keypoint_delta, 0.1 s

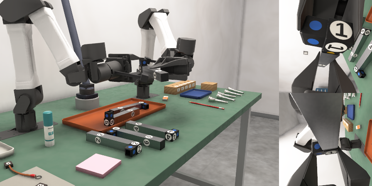R 7 105 926, 57 -6 82, 7 100 2, 46. L 45 117 855, -52 7 -85, 6 100 5, 25. Camera 1103, 0 22 98, 100 -1 0

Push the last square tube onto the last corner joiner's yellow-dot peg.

R500500500501508499501488499 L499499502500490500501510501
